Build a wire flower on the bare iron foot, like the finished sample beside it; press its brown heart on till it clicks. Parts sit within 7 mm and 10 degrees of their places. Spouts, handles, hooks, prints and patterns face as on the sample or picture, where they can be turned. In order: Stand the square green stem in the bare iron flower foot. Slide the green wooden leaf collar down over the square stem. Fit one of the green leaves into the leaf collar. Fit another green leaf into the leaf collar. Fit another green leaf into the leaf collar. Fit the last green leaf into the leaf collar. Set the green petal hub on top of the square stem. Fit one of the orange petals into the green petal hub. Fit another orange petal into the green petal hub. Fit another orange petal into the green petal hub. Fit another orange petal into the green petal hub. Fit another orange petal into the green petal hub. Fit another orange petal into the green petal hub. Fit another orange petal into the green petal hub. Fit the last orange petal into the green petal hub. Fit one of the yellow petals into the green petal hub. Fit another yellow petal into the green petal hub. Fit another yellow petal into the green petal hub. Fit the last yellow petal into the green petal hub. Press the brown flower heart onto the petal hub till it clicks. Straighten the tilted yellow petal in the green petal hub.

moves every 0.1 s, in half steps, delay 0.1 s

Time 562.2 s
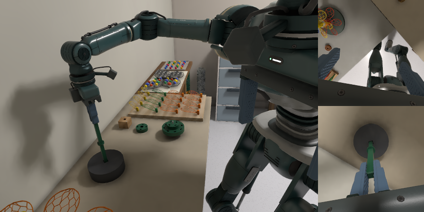C528 R439579391500600500554500416011e486518449 L534544305500600500470500596110e599476270

R500510500
R500510500
R500512500
R500512500
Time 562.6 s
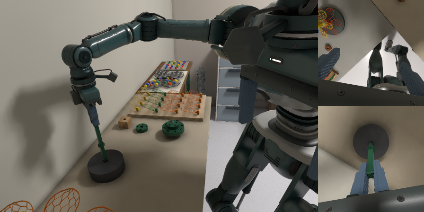C528 R439581391500600500554500416011e486519449 L534544305500600500470500596110e599476270

R500512500
R500510500
R502510499
R500510500
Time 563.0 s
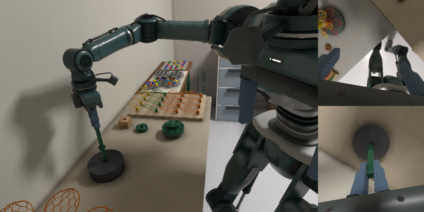C528 R439584391500600500554500416011e485520449 L534544305500600500470500596110e599476270

R500512500
R500510500
R500506500
hold
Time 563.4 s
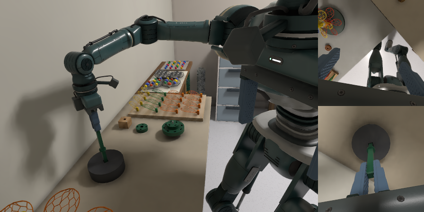C528 R439586391500600500554500416011e485521449 L534544305500600500470500596110e599476270

hold
R500504500500500500516
hold
hold
hold
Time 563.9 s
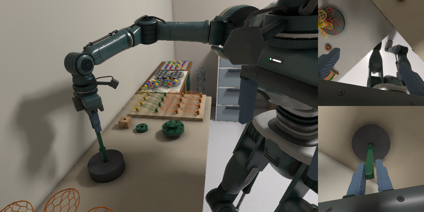C528 R439586391500600500554500416027e485522449 L534544305500600500470500596110e599476270

R500496500
R500478500e502484501
R500460500500500500540e505474503
R504454505500498500540
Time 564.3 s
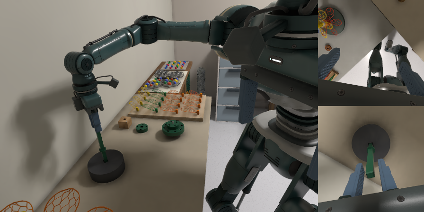C528 R439583391500600500554500416027e486519449 L534544305500600500470500596110e599476270

R509462516500494500540
R522486546501482498540
R537512575503468495540
R547532597505454494532
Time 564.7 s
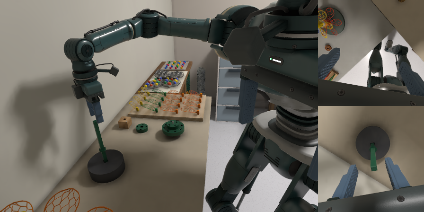C528 R443578398501600501562500422060e488517459 L534544305500600500470500596110e599476270

R552542606508442493500e536512594
R554550611510432493500e541512588
R552552612512428492500
R551558610515426494500
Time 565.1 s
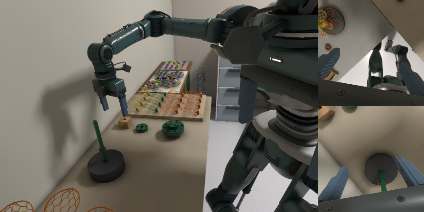C528 R452586417503600506586501450088e494519473 L534544305500600500470500596110e599476270

R548562607519428494500
R545570603529434498500
R539576597537442499500
R529576577547456503500e494518493
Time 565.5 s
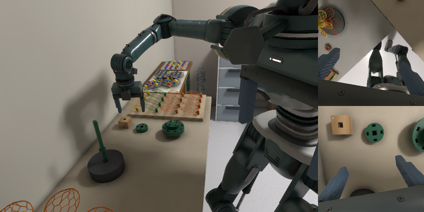C528 R464602443498597525600501505088e504526489 L534544305500600500470500596110e599476270

R515570552546472507500e472516469
R505558525531486507500
R502544508
R501524502e496520493
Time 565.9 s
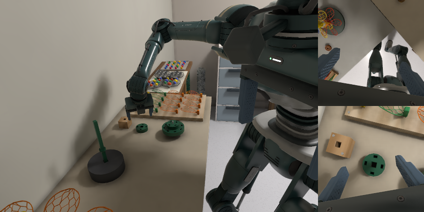C528 R467616453488587548597500524088e500530484 L534544305500600500470500596110e598476270

hold
hold
R499498498500500500500
R499502498500500500480
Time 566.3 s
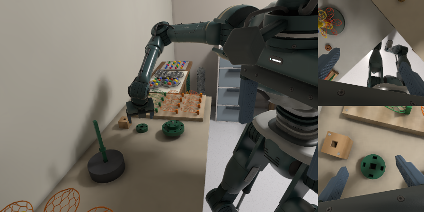C528 R467618453488587549597500523088e500531484 L534544305500600500470500596110e599476270

R500514500
R500526500500502500500
R500536500
R500536500500502500500
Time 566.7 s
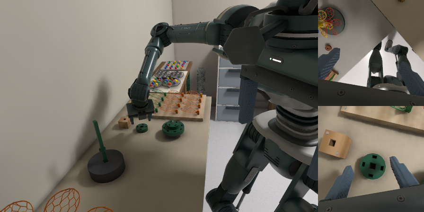C528 R467620453489587549597500523068e499532483 L534544305500600500470500596110e599476270

R500530500
R500524500
R500522500
R500518500
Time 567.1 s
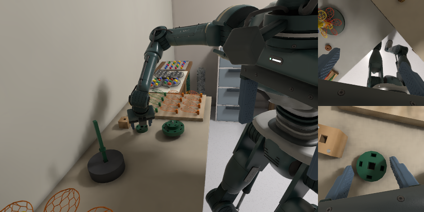C528 R467628453489586549598500522068e498536480 L534544305500600500470500596110e599476270

R500510500
hold
R500500500
R500500500500500500483
hold
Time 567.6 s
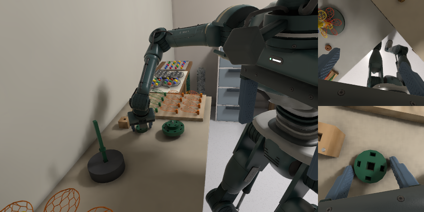C528 R467629453489586549598500522068e497537480 L534544305500600500470500596110e599476270

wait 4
R500500500500500500494
hold
hold
R499476498
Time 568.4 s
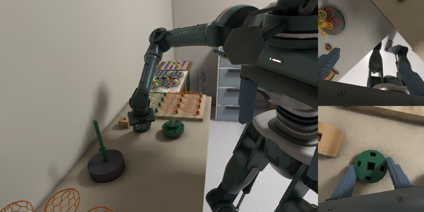C528 R467629453489586549598500522056e498537480 L534544305500600500470500596110e599476270

R498448492500498500500
R491416469500490500500e499460504
R484398446500480500500e491454492
R478386425502462499500e489450484
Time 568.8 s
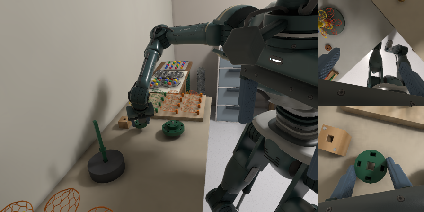C528 R466620450487587548597500525056e498532481 L534544305500600500470500596110e599477270

R473386416502446499500e487448477
R473388414500438500500e492448479
R473386414500436500500
R476392419500442500500
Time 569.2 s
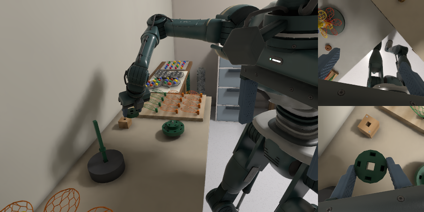C528 R461596433471587541582500557056e496521478 L534544305500600500470500596110e598476270

R481404428500454500500
R487430448500470500500
R490454465500486500500
R492478481500496500500
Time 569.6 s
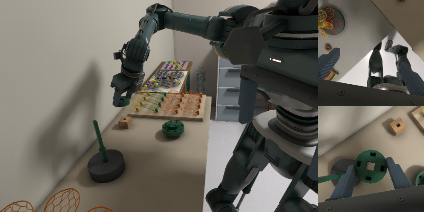C528 R457576419459587529558500582056e495513474 L534544305500600500470500596110e599476270

hold
hold
hold
hold
R489502484
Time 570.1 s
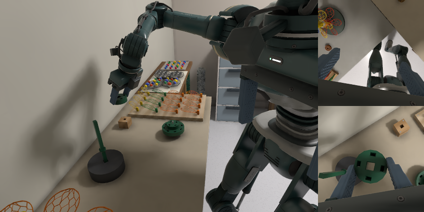C528 R456573416459587528556500583056e495512472 L534544305500600500470500596110e599476270

R478504469
R470504457500498500500e480494454
R469504453
R467504453
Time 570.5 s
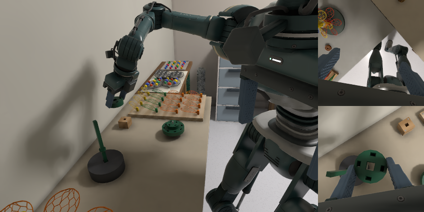C528 R451573409459587528556500583056e491511463 L534544305500600500470500596110e599476270

R467506453
R467504451
R467504451
R470504455
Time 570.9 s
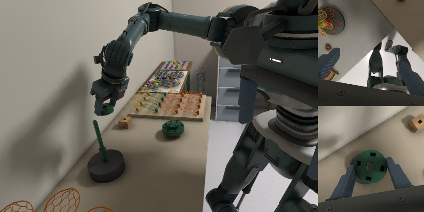C528 R445574401459587528556500583056e488512455 L534544305500600500470500596110e598476270

R472506460
R482508474
R492512488
R497514497
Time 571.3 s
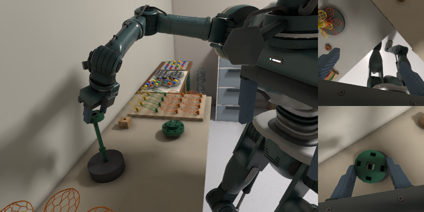C528 R440576393459587528556500583056e486514446 L534544305500600500470500596110e598476270

R500514500
R500508500
hold
hold
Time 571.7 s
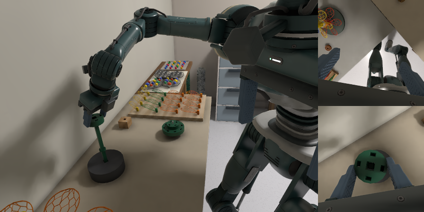C528 R439578392459587528556500583056e486515446 L534544305500600500470500596110e598476270

hold
R500518500
R502536499e498508492
R500550500e496518493
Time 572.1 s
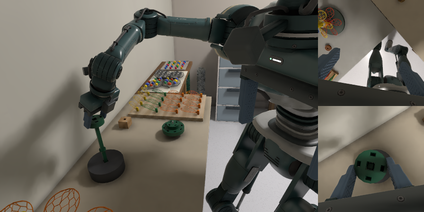C528 R439582392459587528556500583056e485516445 L534544305500600500470500596110e599476270

R500552500e496522493
R500556500
R500556500
R502556499
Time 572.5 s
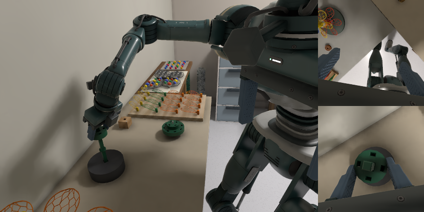C528 R439593392459587528556500583056e485522443 L534544305500600500470500596110e599476270

R502554499
R502544499499498498500
R500534500
R500522500500500500500
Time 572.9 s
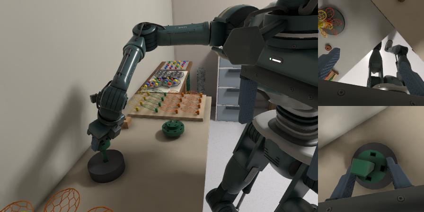C528 R439603392459587528555500583056e484527442 L534544305500600500470500596110e599476270

R500516500
R500508500
hold
hold
R501502502500500500514
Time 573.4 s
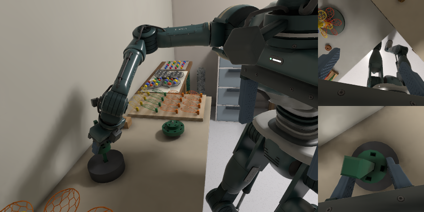C528 R439605392459587528556500583056e484528441 L534544305500600500470500596110e599476270

hold
hold
R500500500
R505490496
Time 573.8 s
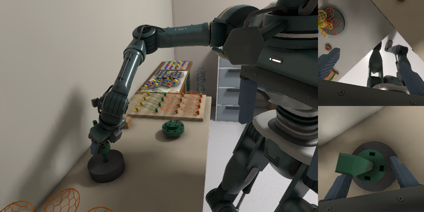C528 R439605392459587528556500583070e484528441 L534544305500600500470500596110e599476270

R514474492
R521456486
R528446483500502500500
R545456497499512498478e502470499
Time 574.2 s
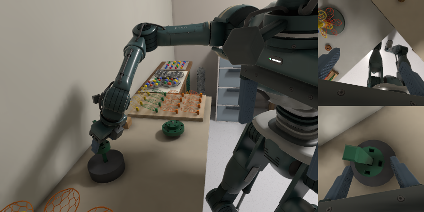C528 R442600391458587528556500583070e484526442 L534544305500600500470500596110e599476270

R565478522500530500500
R581494555500552500500
R585500583500570500500
R576502601499580498500e509502558
